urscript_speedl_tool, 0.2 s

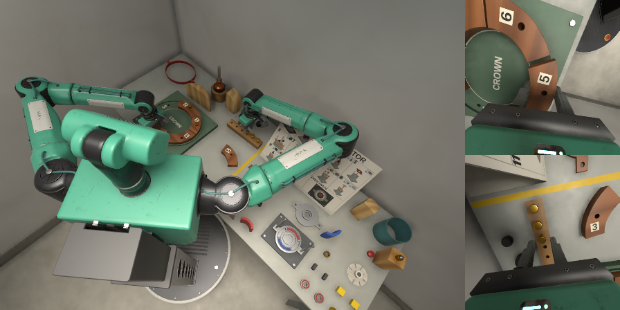R 116 936 649, 0 100 0, -70 0 -71, 33. L -324 946 633, 0 100 0, -63 0 -78, 48. Base. Camera 1015, 4 88 47, 100 -4 0

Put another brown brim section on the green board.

speedl(in_tool([-0.005, -0.008, 0.015, 0.00, 0.00, 0.00]), a=5) # right
rq_move(178) # right
speedl(in_tool([0.009, -0.001, 0.010, 0.05, 0.00, -0.04]), a=5) # left
rq_move(166) # left
set_base([0.000, 0.000, 0.00])
